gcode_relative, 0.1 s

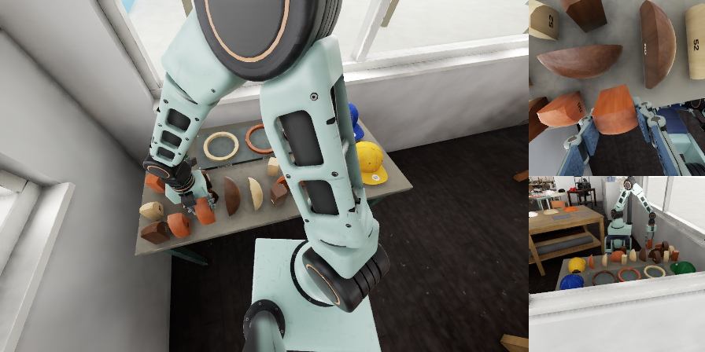R 220 364 141, 1 0 -100, 32 -95 0, 49. Base. Camera -12 137 732, 53 2 -85, 4 -100 0

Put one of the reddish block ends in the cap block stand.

G91 G1 X11.9 Y-6.1 Z16.0 A0.0 B0.0 C0.0 S34.7
